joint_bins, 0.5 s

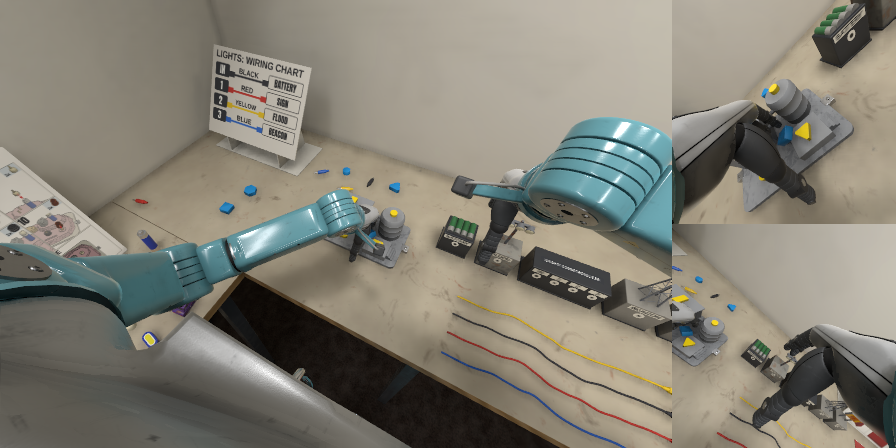R joints 78 22 -73 115 -138 102 -100, 463 -47 263, 0 0 -100, 100 0 0, 96, tips 15 -12 123, 21 106 124, 4 106 125. L joints 27 26 -41 99 10 -72 43, 500 172 38, 0 0 -100, -100 0 0, 72, tips 15 12 123, 15 -106 124, 6 -43 75. Torso joints 380. Base. Head 29 52. Camera 111 36 610, 55 30 -78, 48 -88 0

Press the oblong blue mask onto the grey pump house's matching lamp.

128 128 128 128 128 128 128 255 128 128 128 128 128 128 128 128 128 126 126 127 121 125 135 128 191 128 128 128 128 128 128 128 128 128 128 128 128 128 128 128
